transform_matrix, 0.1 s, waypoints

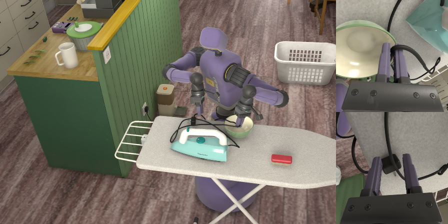R 321 135 956, 16 27 -95, 81 51 28, 30. L 282 359 985, 30 -4 -95, 93 -19 30, 5. Camera 1345 1321 2194, -45 -65 -61, -77 63 -9
right matrix: -0.565 0.810 0.159 0.321 0.814 0.515 0.269 0.135 0.136 0.281 -0.950 0.956; gripper: 0.030
left matrix: 0.192 0.934 0.301 0.282 0.981 -0.188 -0.044 0.359 0.015 0.304 -0.953 0.985; gripper: 0.005

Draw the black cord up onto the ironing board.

right matrix: -0.559 0.808 0.184 0.319 0.822 0.513 0.247 0.145 0.106 0.289 -0.951 0.920
left matrix: 0.185 0.935 0.303 0.282 0.983 -0.179 -0.048 0.359 0.010 0.307 -0.952 0.985; gripper: 0.004
